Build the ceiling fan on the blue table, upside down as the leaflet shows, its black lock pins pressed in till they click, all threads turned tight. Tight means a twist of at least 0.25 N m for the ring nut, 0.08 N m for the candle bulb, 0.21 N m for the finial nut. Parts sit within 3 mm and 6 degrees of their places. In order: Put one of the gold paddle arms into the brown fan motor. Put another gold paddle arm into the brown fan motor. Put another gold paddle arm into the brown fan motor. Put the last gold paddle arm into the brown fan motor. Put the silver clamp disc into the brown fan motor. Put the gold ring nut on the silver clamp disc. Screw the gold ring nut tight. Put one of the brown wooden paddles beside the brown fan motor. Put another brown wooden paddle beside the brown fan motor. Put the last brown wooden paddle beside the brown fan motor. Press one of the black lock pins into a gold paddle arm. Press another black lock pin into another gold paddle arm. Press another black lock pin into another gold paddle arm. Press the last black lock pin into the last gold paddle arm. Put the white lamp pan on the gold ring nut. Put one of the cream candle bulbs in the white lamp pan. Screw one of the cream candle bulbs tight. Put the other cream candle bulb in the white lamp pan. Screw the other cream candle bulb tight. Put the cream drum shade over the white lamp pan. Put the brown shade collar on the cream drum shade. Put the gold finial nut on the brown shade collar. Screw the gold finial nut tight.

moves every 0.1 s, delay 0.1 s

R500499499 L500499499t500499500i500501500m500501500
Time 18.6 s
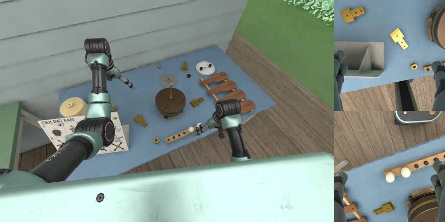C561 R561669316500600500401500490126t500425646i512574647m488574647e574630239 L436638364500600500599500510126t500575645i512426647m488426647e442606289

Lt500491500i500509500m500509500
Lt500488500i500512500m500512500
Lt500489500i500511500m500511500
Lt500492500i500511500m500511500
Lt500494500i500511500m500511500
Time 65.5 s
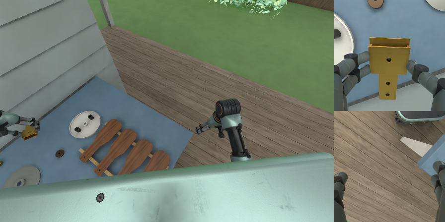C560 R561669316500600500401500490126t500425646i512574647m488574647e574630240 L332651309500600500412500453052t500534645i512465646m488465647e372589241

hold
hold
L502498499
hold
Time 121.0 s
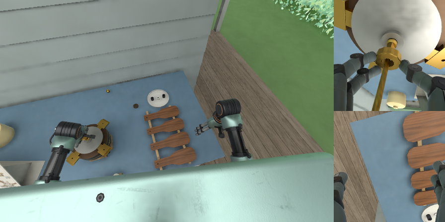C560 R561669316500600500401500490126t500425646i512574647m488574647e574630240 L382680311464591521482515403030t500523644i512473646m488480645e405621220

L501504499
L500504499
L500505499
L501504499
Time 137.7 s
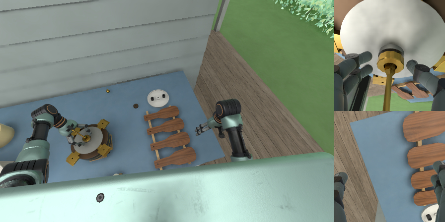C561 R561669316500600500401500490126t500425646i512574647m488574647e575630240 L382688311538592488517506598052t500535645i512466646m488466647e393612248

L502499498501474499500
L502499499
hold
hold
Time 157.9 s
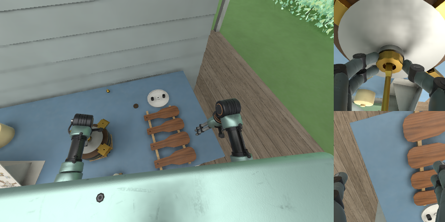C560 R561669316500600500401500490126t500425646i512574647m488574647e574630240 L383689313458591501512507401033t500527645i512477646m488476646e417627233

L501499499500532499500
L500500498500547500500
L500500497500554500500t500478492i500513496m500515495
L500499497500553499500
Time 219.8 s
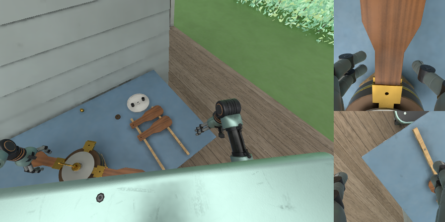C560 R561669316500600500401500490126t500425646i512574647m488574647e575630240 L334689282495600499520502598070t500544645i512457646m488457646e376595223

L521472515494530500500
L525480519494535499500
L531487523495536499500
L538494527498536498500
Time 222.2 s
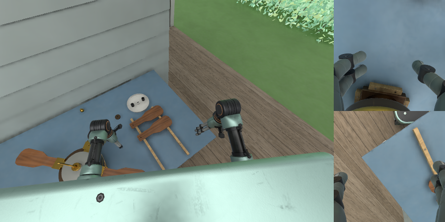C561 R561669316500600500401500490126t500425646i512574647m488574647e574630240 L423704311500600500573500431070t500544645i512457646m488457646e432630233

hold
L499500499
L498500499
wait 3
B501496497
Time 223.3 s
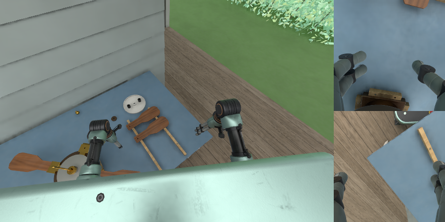C560 R563668317501600500401501490126t500425646i512574647m488574647e581630242 L424704312501600500573500431070t500544645i512457646m488457646e439630238

B517451460
B515456463
B511468472
B505484485
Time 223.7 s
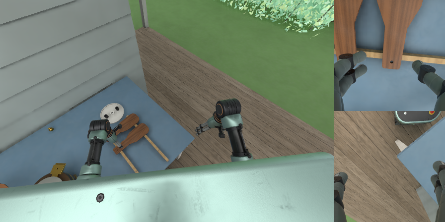C561 R560670315499600499401499490126t500425646i512574647m488574647e573629238 L421703310499600499573500431070t500544645i512457646m488457646e431630232

hold
hold
hold
hold
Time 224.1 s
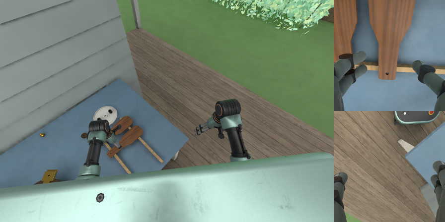C560 R561669316500600500401500490126t500425646i512574647m488574647e575630240 L423704311500600500573500431070t500544645i512457646m488457646e433630234

hold
hold
hold
hold
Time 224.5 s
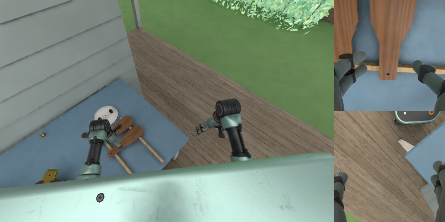C561 R561669316500600500401500490126t500425646i512574647m488574647e573630240 L422704311500600500573500431070t500544645i512457646m488457646e431630233

hold
L499501499
L500511499
L500523499
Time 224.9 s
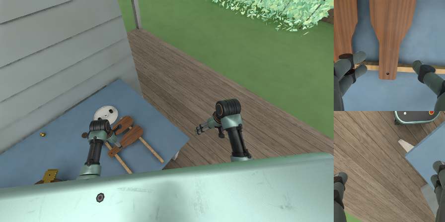C560 R561669316500600500401500490126t500425646i512574647m488574647e575630240 L423705311500600500573500431070t500544645i512457646m488457646e433630234

L499533498500501500500
L498537498
L499531498
L500522499
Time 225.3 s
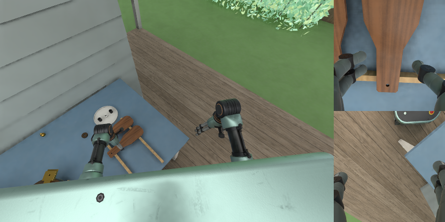C561 R561669316500600500401500490126t500425646i512574647m488574647e574630240 L422719310500600499572499431070t500544645i512457646m488457646e433630239

L500511499501500500500
hold
hold
hold
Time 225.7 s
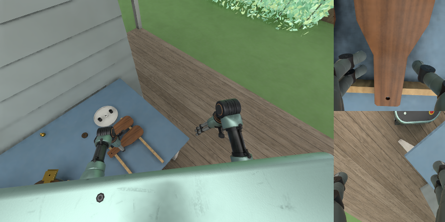C561 R561669316500600500401500490126t500425646i512574647m488574647e574630240 L422724310500600500572500431070t500544645i512457646m488457646e433630240

Lt500495500i500504500m500505500
Lt500487500i500512500m500512500
Li500512500m500512500
Lt500489500i500512500m500511500
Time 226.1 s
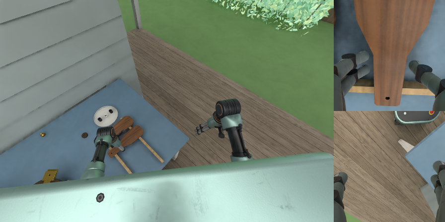C561 R561669316500600500401500490126t500425646i512574647m488574647e574630240 L422724310500600500572500431051t500534645i512466646m488466646e433630240

Lt500492499i500506499m500506499
Lt500481495i500514497m500514497
Lt500470488i500523493m500523493
Lt500469488i500524493m500524493
Lt500469488i500525493m500525493
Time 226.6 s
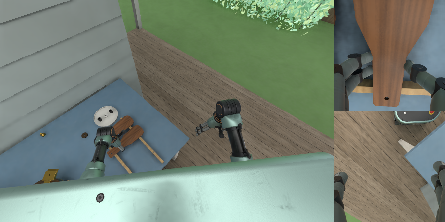C561 R561669316500600500401500490126t500425646i512574647m488574647e574630240 L422724310500600500572500431043t500530645i512470646m488470646e433630240

Lt500471489i500524493
Lt500472489m500524493
Lt500473490i500523494m500523494
Li500522494
hold
Lt500474491m500522494
L500498499i500521494
L500495499
L500489499t500475491
L500480499
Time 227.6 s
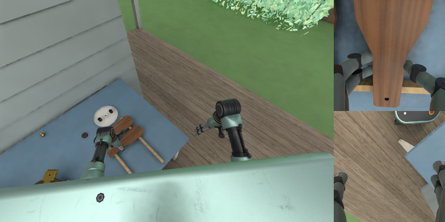C561 R561669316500600500401500490126t500425646i512574647m488574647e574630240 L422721310500600500572500431043t500530645i512470646m488470646e433630238

L499473499
L495468499500499499500
L485468499500496497500
L470471498500492495500
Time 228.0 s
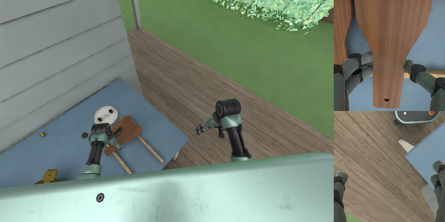C560 R561669316500600500401500490126t500425646i512574647m488574647e574630240 L419709310502600500574499433043t500530645i512470646m488470646e428630234

L456478496500489495500
L445487494501487497500
L442493492501486499500
L440494490500485501500
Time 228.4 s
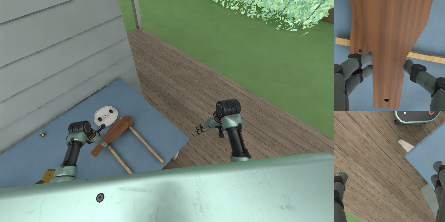C561 R561669316500600500401500490126t500425646i512574647m488574647e575630240 L398702308506600501585496447043t500530645i512470646m488470646e409624232

L440492488500484501500
L441491486500483501500
L441490484501482501500
L443490484501482501500
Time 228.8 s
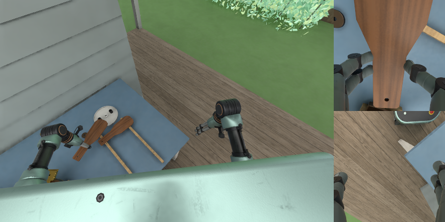C561 R561669316500600500401500490126t500425646i512574647m488574647e575630240 L372699303504600503595497470043t500530645i512470646m488470646e393614230

L444488484502482501500
L449487485503483502500
L458488487502486502500
L468490490502488502500
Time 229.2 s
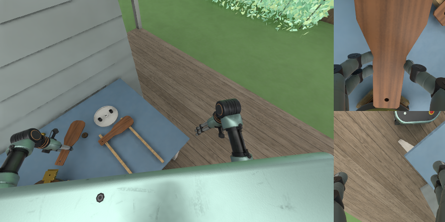C560 R561669316500600500401500490126t500425646i512574647m488574647e575630240 L349695297501600506600499495043t500530645i512470646m488470646e384605229

L481493494502492501500
hold
L500498499
hold
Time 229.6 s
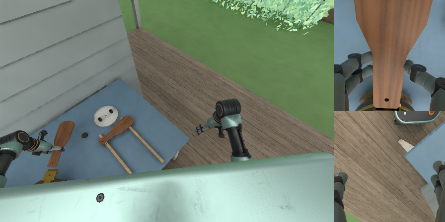C560 R561669316500600500401500490126t500425646i512574647m488574647e575630240 L344693295500600508600500502043t500530645i512470646m488470646e381603229

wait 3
L503499500
hold
L502498499
hold
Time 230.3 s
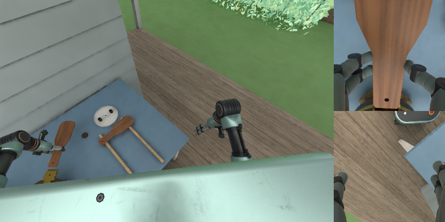C560 R561669316500600500401500490126t500425646i512574647m488574647e575630240 L344693296500600507600500502043t500530645i512470646m488470646e382603228

hold
hold
L501500498499500500500
L501502496499500501500
L502503496499500501500
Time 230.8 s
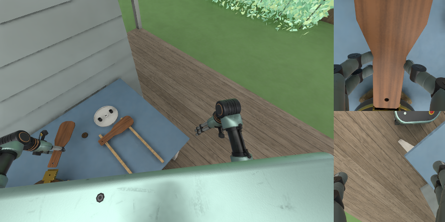C560 R561669316500600500401500490126t500425646i512574647m488574647e575630240 L344694295500600506600500502043t500530645i512470646m488470646e382603229

L502502495499500501500
L502502495
L501502495
L501503495
